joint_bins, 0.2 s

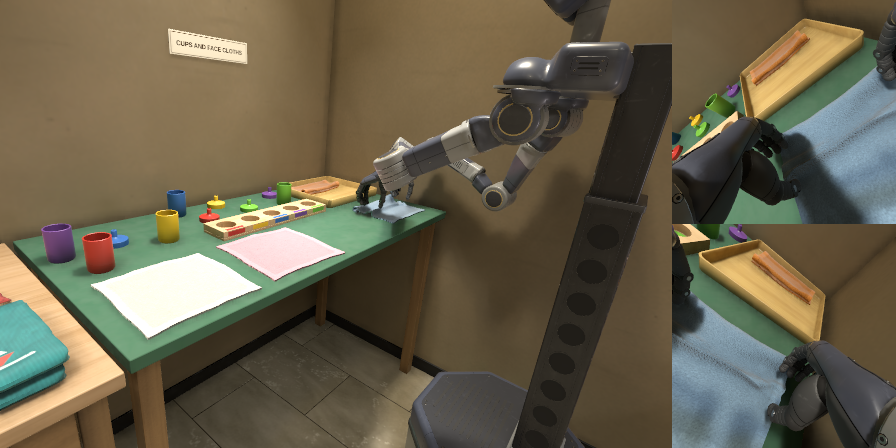R joints 15 30 -11 83 10 -78 -2, 584 -239 47, -4 5 -100, 100 0 -4, 48, tips 15 15 124, 21 78 125, 4 78 125, -12 79 122, -28 81 109. L joints 6 61 -77 68 29 -72 66, 584 -37 48, -4 -4 -100, -100 0 4, 47, tips 15 -16 125, 21 -78 126, 4 -78 126, -12 -79 122, -28 -81 109. Torso joints 575. Base. Camera -140 1089 417, 59 -74 -33, -77 -64 7

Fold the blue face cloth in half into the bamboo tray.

127 131 127 122 127 129 129 157 128 128 128 128 128 128 128 128 128 128 128 128 128 128 128 126 128 130 121 131 131 124 155 128 128 128 128 128 128 128 128 128 128 128 128 128 128 128 128 128 128 128
